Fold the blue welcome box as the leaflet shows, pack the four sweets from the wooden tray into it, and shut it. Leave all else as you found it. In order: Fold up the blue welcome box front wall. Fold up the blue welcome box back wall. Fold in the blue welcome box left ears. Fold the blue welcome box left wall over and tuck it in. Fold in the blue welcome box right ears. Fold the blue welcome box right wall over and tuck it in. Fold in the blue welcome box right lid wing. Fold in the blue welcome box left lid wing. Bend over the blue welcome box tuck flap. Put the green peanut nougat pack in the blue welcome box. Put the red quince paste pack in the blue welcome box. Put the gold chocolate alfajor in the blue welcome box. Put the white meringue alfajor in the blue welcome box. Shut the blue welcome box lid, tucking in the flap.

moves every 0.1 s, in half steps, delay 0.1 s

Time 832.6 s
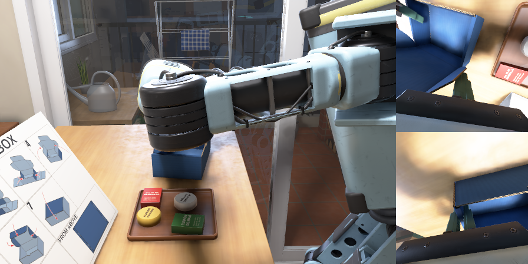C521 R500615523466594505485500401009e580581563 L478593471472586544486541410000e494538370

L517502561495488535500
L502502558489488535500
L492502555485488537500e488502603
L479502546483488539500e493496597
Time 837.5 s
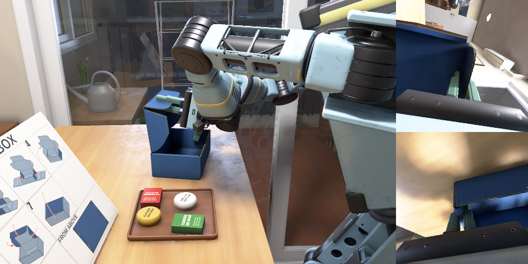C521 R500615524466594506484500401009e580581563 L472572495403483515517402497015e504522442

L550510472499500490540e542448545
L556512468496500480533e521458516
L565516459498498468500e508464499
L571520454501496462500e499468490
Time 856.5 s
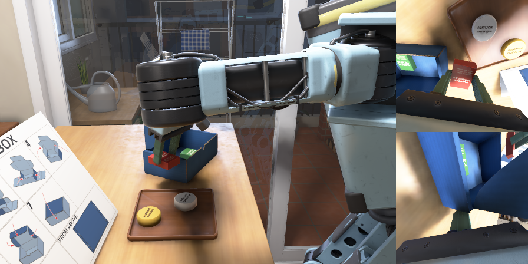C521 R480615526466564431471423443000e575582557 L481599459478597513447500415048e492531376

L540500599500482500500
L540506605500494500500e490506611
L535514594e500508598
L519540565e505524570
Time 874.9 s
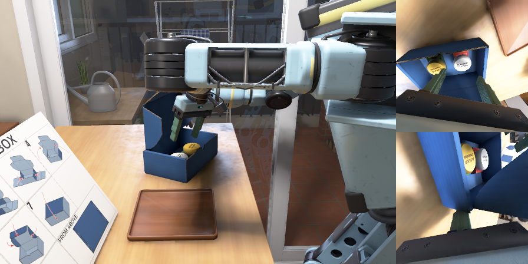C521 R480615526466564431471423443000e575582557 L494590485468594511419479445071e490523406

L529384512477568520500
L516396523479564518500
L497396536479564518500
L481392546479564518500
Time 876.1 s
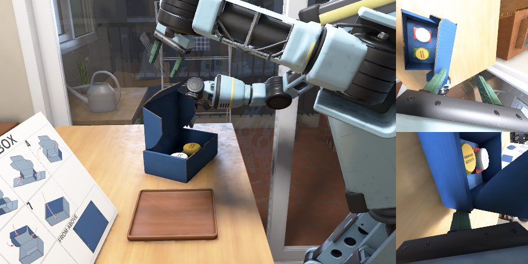C521 R480615526466564432471423443000e575582557 L470552511459589520421454540071e498504422

L461514517
L486506505
hold
hold
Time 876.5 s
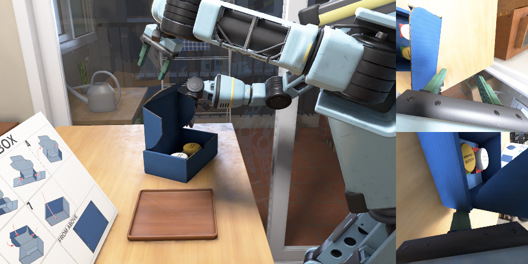C521 R480615526466564432471423443000e575582557 L466554513458588521421453540071e498506425

hold
hold
L531512486
L564526469
L575538460498500498500
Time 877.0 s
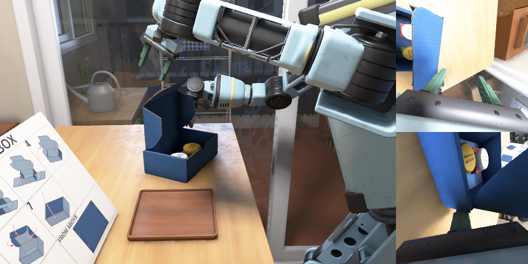C521 R480615526466564431471423443000e575582557 L470556511458588521421453540071e497506421

L571548460496500494500e490504473
L560556467495500490500e493508485
L546558474495498490500e491522489
L542560479495500490500e492528495
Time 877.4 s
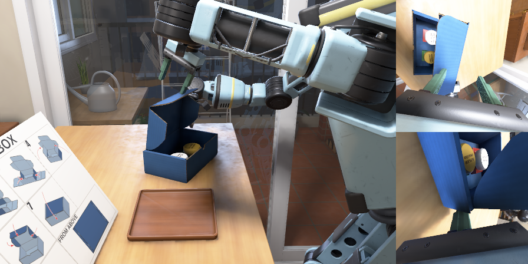C521 R480615526466564431471423443000e575582557 L485565504462590519419457541071e495508417

L542564479493500490500e494526500
L535572481493500488500e494532502
L529584486493500485500e492546503
L517586491493500485500e495548508
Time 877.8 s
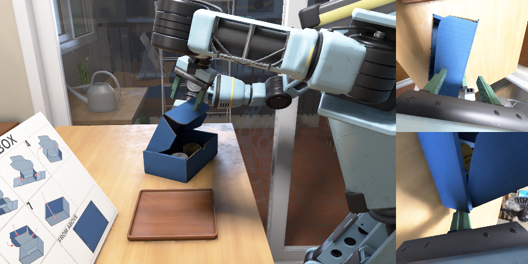C521 R480615526466564431471423443000e575582557 L493580499470594515416466542071e493516417

L508576495493500488500
L502560498
L502546500
L502534500
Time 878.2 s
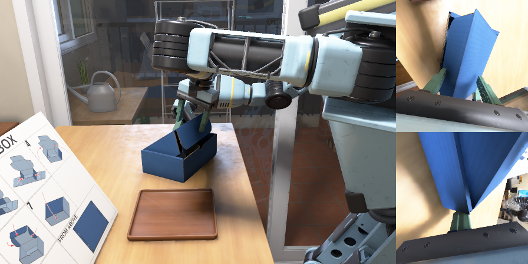C521 R480615526466564431471423443000e575582557 L496595498477597511414475544071e493524418

L504530498502500504500
L506528498504500506500
L510524495502500504500
L515514493495500490500
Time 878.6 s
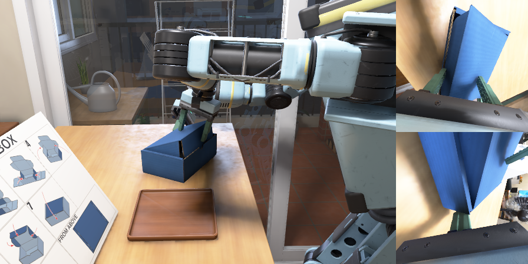C521 R480615526466564431471423443000e575582557 L498601497475596512414472543071e493527418

L521510488486500475500
L519512490483498467500
L516518495483500467500e505518514
L510520497490500477500
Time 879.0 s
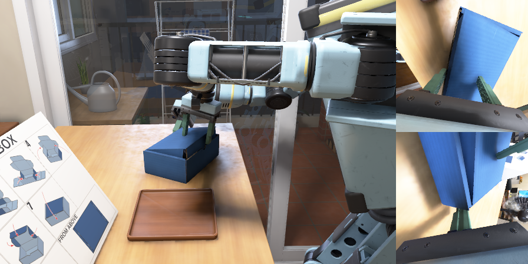C521 R480615526466564431471423443000e575582557 L501603495492600503411491544071e493530420

L504516500495500490500
L502510500498500496500
hold
hold
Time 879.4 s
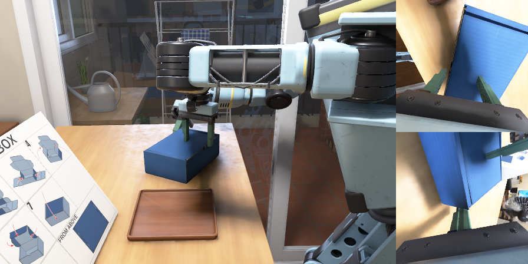C521 R480615526466564431471423443000e575582557 L502606495499600500410499545071e493531420

R502482526510500495500 L512484493500500498539
R506460552521500488500 L523460484
R515430563533500483500 L532428475
R527414558539500479540 L542412469e494444474
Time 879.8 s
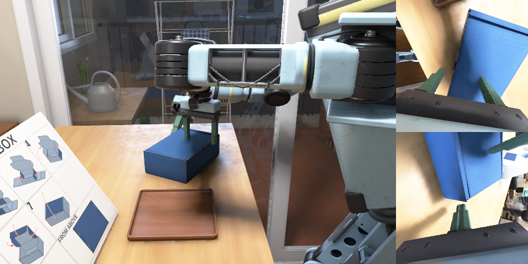C521 R481609533470573439467432435000e573575562 L505600492500600500410500545095e492527417

R537402541540502479540 L540410469e496442474
R544404525539502481540 L532420471e498452474
R537422515531500486540 L522438476
R527444510521500488540 L515458483
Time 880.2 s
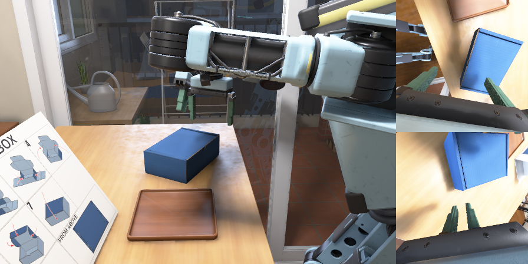C521 R489589541480591463459458419033e571563570 L513581486500600500410499545110e492516412

R514474505510500493540 L507480491
R504490502502500498540
R500500500500500498540
hold
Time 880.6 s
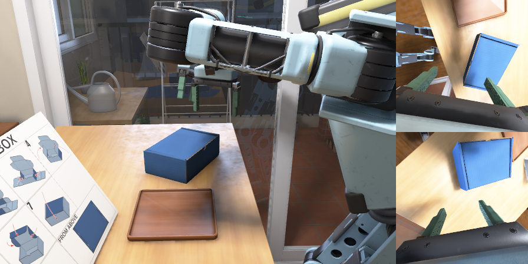C521 R492584542484594470457466416091e570561570 L514578484500600500410500545110e492515411

hold
hold
hold
hold
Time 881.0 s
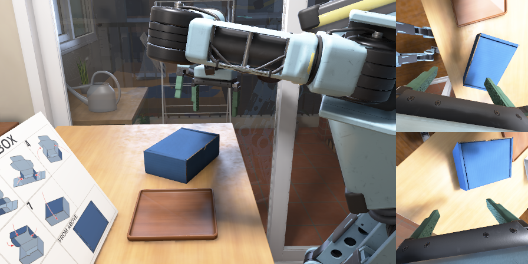C521 R491583542485594470457466416109e570561570 L514578484500600500410500545110e492515411

hold
hold
hold
hold
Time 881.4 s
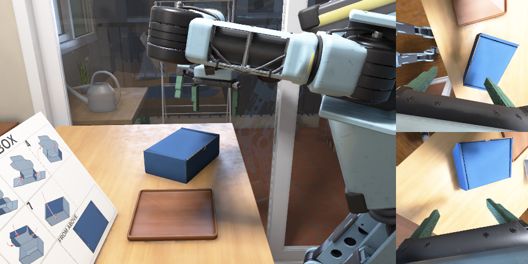C521 R491583542485594470457466416109e570561570 L514578484500600500410500545110e492515411

hold
